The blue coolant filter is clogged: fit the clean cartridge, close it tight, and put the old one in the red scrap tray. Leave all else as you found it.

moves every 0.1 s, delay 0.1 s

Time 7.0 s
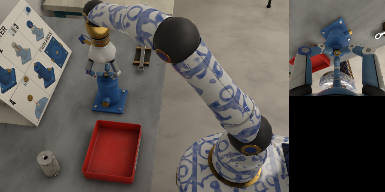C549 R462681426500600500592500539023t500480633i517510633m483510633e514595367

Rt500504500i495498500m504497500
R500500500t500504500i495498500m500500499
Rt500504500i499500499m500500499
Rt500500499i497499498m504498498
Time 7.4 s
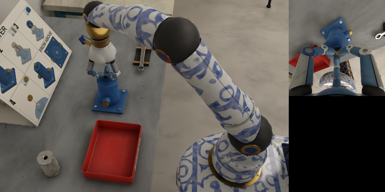C549 R462682426500600500592500539013t500487633i513507633m486508633e514595367

Rt500502497i494496495m508496496
Rt500503496i492495494m510495494
Ri493496495m508496495
R500500500500496500500t500502499i495497497m505497497
R500500500500476500500m506497497
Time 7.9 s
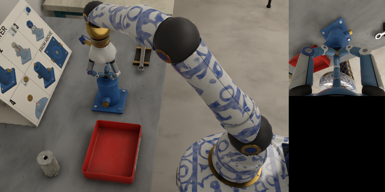C549 R462682426500600500592500539012t500487631i512507632m487507632e514595367

R500501500500455499500t500503498i494497496
R500501500500447499500m507497496
R499501501499445499500
R499501501499444499500
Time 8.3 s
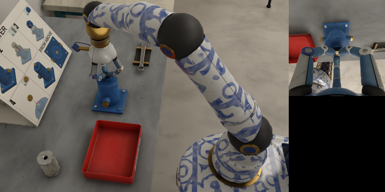C549 R462681426500600500557500582012t500487631i512507632m487507632e516594369

R499501501499444500500t500504498i493496496m508496495
R499501501499444500500
R499502501499445499500t500505497i492496495m509496494
R499502501499445499500
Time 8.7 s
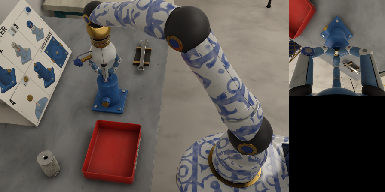C549 R462681426500600500475500597012t500486632i512506632m487506632e519592374

R499502501499444499500t500507497i491495494m510495494
R499502501499444499500t500507496i490495493m511495493
R499502501499445500500
R499502501499445500500
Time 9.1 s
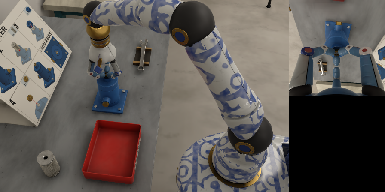C549 R462681426500600500410500544011t500486632i512506632m487506632e522592378

R499503501499444499500
R499503501499444499500
R499503501499444499500
R499503501500444499500
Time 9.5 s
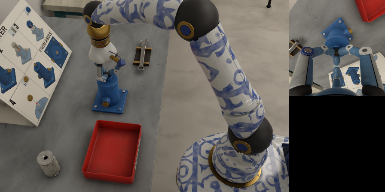C549 R462681426500600500408500461012t500486632i512506632m488506632e525592381

R499503501499445499500
R499503501499445499500
R499504501499444499500
R499504501499444499500
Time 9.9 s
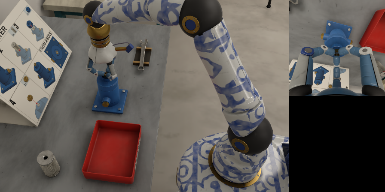C549 R462681426500600500469500405012t500486631i512506632m488507632e528592385

R499504501499449499500t500505497i492496495m508496495
R499504501499468500500t500502499i497498498m503498498
R499504501500489500500t500499500i501500500m499500500
Rt500498500
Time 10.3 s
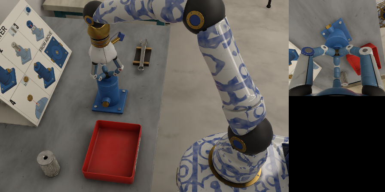C549 R462681426500600500537500407012t500487631i513506632m488507632e530592389

Rt500497500i502501500m498501500
Rt500497500i502501500m497501500
Rt500496500i503502500m497502500
hold
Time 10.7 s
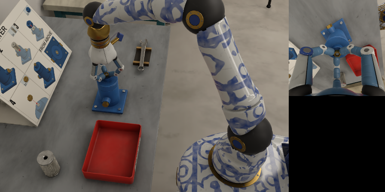C549 R462682426500600500539500408017t500484631i515508632m486508632e530593389

hold
Rt500499501
Ri500501501m499501501
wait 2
R500500500500524500500
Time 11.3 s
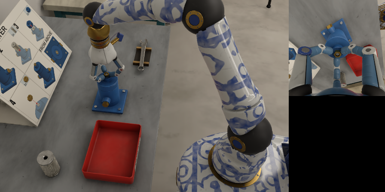C549 R462682426500600500539500408023t500480632i517510633m483510632e530593389

R500500500500548501500
R500499499501556501500
R500499500501556500500
R500499500501556500500
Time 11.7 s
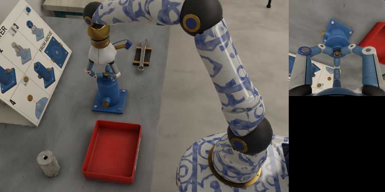C549 R462682426500600500471500404023t500480632i517510633m483510633e528592386

R500500500501557501500
R500499500501557501500
R500499500501556501500
R500500500501556501500
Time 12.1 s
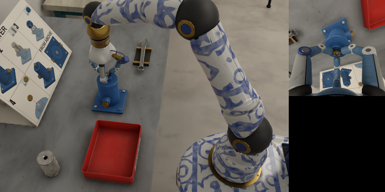C549 R462681426500600500408500461023t500480632i517510633m483510633e525592382

R501500500500556501500
R501499499500556501500
R500499500501556500500
R500499500501556500500
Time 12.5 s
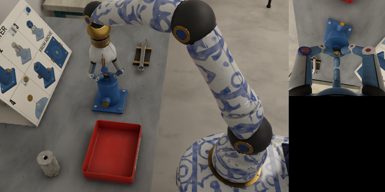C549 R462681426500600500411500546023t500480632i517510633m483510633e523592378

R500500500501556501500
R501500500501556501500
R500500500500556501500
R500500500500557501500
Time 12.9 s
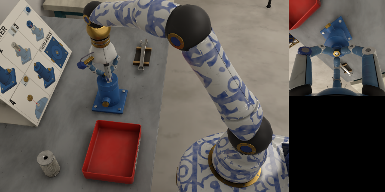C549 R462681426500600500477500597023t500480632i517510633m483510633e520592374

R500499500501557500500
R500499499501556500500
R500500499501556501500
R501500500501556501500
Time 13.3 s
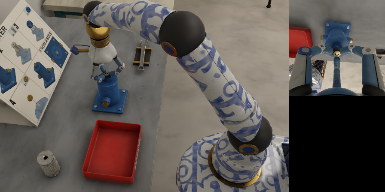C549 R462681426500600500560500580023t500480632i517510633m483510633e517594370

R500499500501556500500
R500499500501556500500
R500500500501552501500t500503501i497499500m502499500e490506488
R500500499500532501500t500505501i496497500m504497500
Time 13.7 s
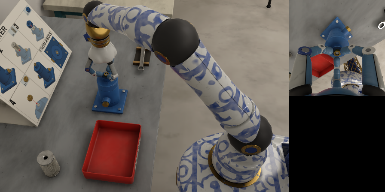C549 R462681426500600500600500506023t500480632i517510633m483510633e513595366

R500500499500511500500t500505500i496497500
Rt500505500i496497500m504497500
Rt500504500i500500499m505498500
Rt500499500m505498500
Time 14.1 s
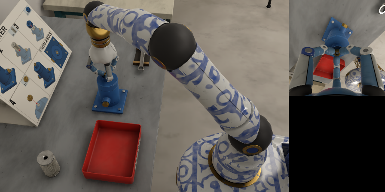C549 R462681426500600500599500487013t500486633i514508633m487507633e511596364

R500500500t500501498i497498498m502499498
Rt500504496i492495495m505497495
R500500501500496500500t500506496i490494495m506496494
R500500501500476500500t500503499i494497498m503498498
R500501500499454499500i495497498
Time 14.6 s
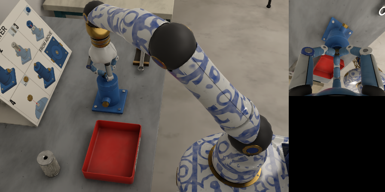C549 R462681426500600500600500495011t500486632i513507632m488506632e511596364

R500501500499445499500t500503499i495497497m505498497
R500502500499443500500
R500502500499443500500i495496497
R500502500499443499500m505497497
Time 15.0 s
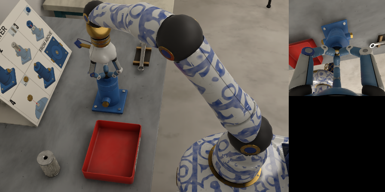C549 R462681426500600500571500570011t500487632i512507632m488507632e515594368

R500502500499443499500
R499502500499443499500
R499502500499443499500
R499503500499443499500
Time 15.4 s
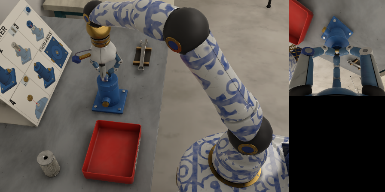C549 R462681426500600500492500600011t500486632i512507632m488506632e519593372

R500503500499443499500
R500503500499443499500
R500503500499444499500
R500503500499444499500
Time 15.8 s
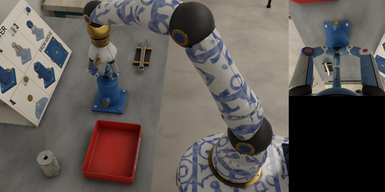C549 R462681426500600501418500558011t500486632i512507632m488506632e522592376

R500503500499443499500
R500503500499443499500
R500504500499443499500
R500504500499443499500
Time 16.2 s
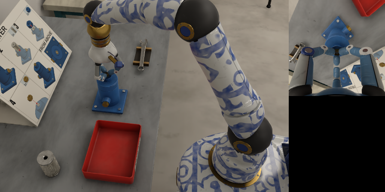C549 R462680426500600500403500475011t500486632i512507632m488506632e525591380

R500504500499443498500
R500504500499443498500
R500504500499443499500
R500504500499443499500
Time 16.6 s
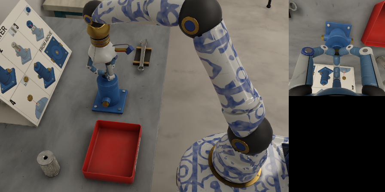C549 R462680426500600500457500409012t500486632i512507632m488506632e527592384

R500505500499443499500
R500505501499447499500t500503499i497497498m504498498
R500505501499468499500t500501500i499499500m501499500
R500505501499489499500t500499500i501500500m499500500
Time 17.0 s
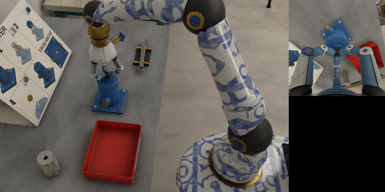C549 R462680426500600500530500405012t500486632i512507632m488506632e530592388

R500504500500498500500t500498500
R500504500t500497500i502501500m498501500
Rt500497500i502501500m498501500
Rt500496500i503502500m496502500
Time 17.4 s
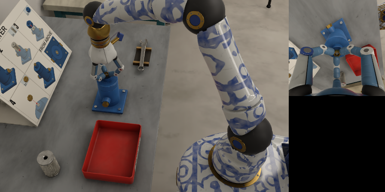C549 R462681426500600500539500408016t500484632i514508632m486507632e530592388

Ri503502500
hold
Rt500499501m499501501
hold
Rm500501501
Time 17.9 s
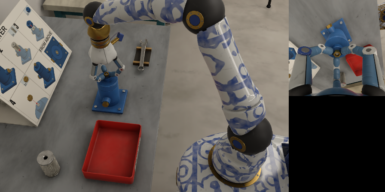C549 R462681426500600500539500408024t500480633i517510632m483510633e530592388

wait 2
R501500500500524500500
R501500500500548500500
R500499500501556501500
R499499500501557501500
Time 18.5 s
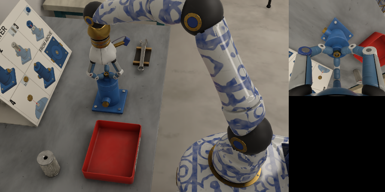C549 R462681426500600500492500400024t500480633i517510632m483510633e529592387

R500500500501556501500
R500500500501556500500
R500499500500556500500
R500499499501556501500
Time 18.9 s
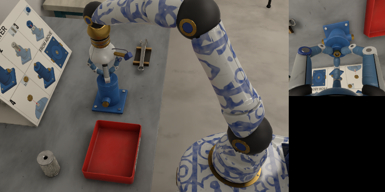C549 R462681426500600500419500442024t500480633i517510632m483510633e526592383

R500500500501556501500
R500500500501556501500
R500500500501557501500
R500499500500557501500
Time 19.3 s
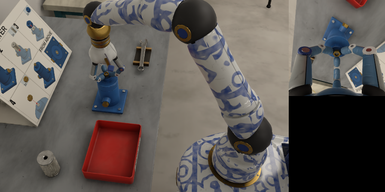C549 R462681426500600500403500525024t500480633i517510632m483510633e523592379

R500499499500556501500
R500500500501556500500
R500500500501556500500
R500500500501556501500
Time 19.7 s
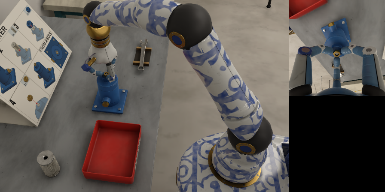C549 R462681426500600500457500590024t500480633i517510632m483510633e521592375

R501500500501556501500
R500500500500556501500
R500499500500556501500
R500499499501556500500
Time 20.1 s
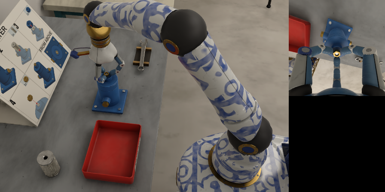C549 R462681426500600499542501591024t500480633i517510632m483510633e517593371

R500500499501556500500
R500500500501557500500
R500500500501557500500
R500500500501552501500t500503500i498499501m503498500
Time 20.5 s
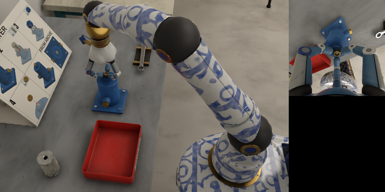C549 R462681426500600500597500526024t500480633i517510632m483510633e514595367

R500500500501532501500t500505500i496498501m505497500
R500499500500510500500t500505500
Rt500504500i495497500m505497500
R500500500t500504500i495497500m505497500
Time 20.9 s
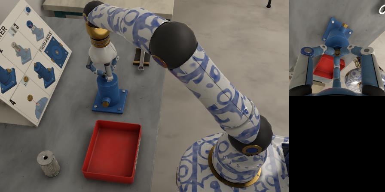C549 R462681426500600500599500487015t500485633i515509633m487507633e512596365

R500500500500500500500t500499500i499499499m501499499
Rt500502498i495497496m505498496
R500501500t500505495i491495492m509495492
Rt500508494i489493491m511494491
Rt500507496
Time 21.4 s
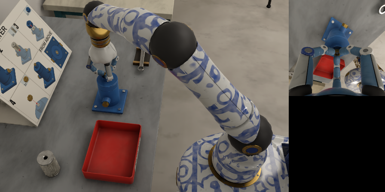C549 R462681426500600500599500487012t500486632i513508632m489506632e512596365

R500500500500496500500i490494493m510494493
R500500500500476500500
R500500500500454499500
R500500501499445499500
